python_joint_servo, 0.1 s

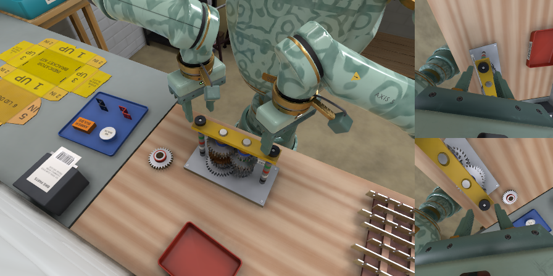R joints 89 30 -86 112 -131 114 -19, 402 -94 200, -1 0 -100, 89 -45 -1, 47. L joints 75 27 -69 112 129 -136 13, 405 93 204, -1 0 -100, 89 -45 -1, 47. Torso joints 390. Base. Camera 726 120 625, -50 -30 -81, -49 87 -2
right.servo_j([1.562, 0.528, -1.504, 1.954, -2.279, 1.987, -0.333])
right.gripper.move(0.047)
left.servo_j([1.317, 0.477, -1.206, 1.947, 2.259, -2.375, 0.235])
left.gripper.move(0.047)
torso.move(0.390)
base.move(0.000, 0.000, 0.000)

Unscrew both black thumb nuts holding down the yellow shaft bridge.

right.servo_j([1.538, 0.523, -1.516, 1.944, -2.301, 1.960, -0.325])
left.servo_j([1.274, 0.479, -1.204, 1.955, 2.203, -2.367, 0.220])
